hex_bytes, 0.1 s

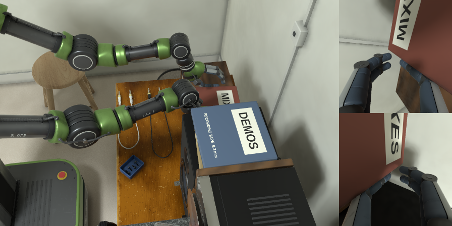R 203 1083 769, 86 51 3, 50 -85 15, 18, tips 0 -18 146, 12 17 146, -12 17 146. L 191 1083 979, 86 51 -4, -51 85 -13, 18, tips 0 18 146, 12 -17 147, -12 -17 147. Camera 1291, 0 79 61, 100 0 0

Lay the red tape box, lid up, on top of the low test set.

8077C2827800800800DE88008008008008008008008008007F783D826800800800DBC800800800800800800800800800
